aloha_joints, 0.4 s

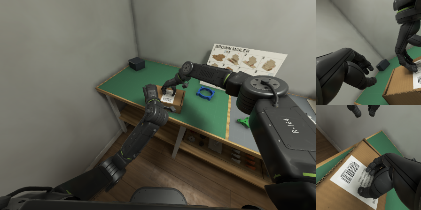R joints 92 19 -107 55 129 -52 -51, 638 -48 84, 0 -1 -100, 28 96 -1, 39, tips 12 14 104, 17 66 105, 3 65 105, -10 66 102, -23 68 92. L joints 23 0 -40 116 -47 -75 43, 560 47 161, 70 16 -70, -68 -15 -72, 15, tips 12 -25 104, 18 -53 106, 3 -53 105, -11 -53 102, -24 -55 91. Torso joints 656. Base. Head 2 47. Camera 133 2 526, 68 2 -73, 4 -100 0
[0.395, 0.001, -0.691, 2.022, -0.821, -1.318, 0.756, 0.18, 0.012, -0.025, 0.104, 0.018, -0.053, 0.106, 0.003, -0.053, 0.105, -0.011, -0.053, 0.102, -0.024, -0.055, 0.091, 1.608, 0.329, -1.862, 0.967, 2.248, -0.902, -0.896, 0.49, 0.012, 0.014, 0.104, 0.017, 0.066, 0.105, 0.003, 0.065, 0.105, -0.010, 0.066, 0.102, -0.023, 0.068, 0.092, 0.656, 0.000, 0.000, 0.000, 0.036, 0.822]

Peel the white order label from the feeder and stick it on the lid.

[0.393, 0.002, -0.693, 2.022, -0.824, -1.317, 0.758, 0.19, 0.012, -0.025, 0.104, 0.018, -0.053, 0.106, 0.003, -0.053, 0.104, -0.011, -0.053, 0.102, -0.024, -0.055, 0.091, 1.664, 0.412, -1.899, 1.210, 2.176, -0.814, -0.741, 0.49, 0.012, 0.014, 0.104, 0.018, 0.066, 0.105, 0.004, 0.065, 0.105, -0.010, 0.066, 0.102, -0.023, 0.067, 0.091, 0.656, 0.000, 0.000, 0.000, 0.035, 0.822]
